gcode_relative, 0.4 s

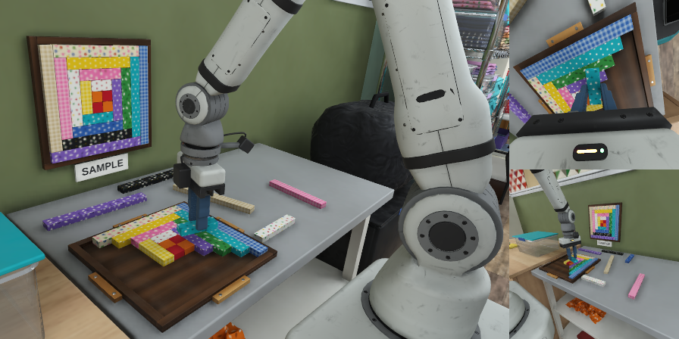R 446 106 70, 0 -1 -100, -97 26 0, 24. Base. Camera -43 513 434, 61 -70 -37, -72 -69 9

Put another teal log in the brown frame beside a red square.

G91 G1 X-21.6 Y39.5 Z-14.9 A-0.2 B0.0 C14.6 S19.1
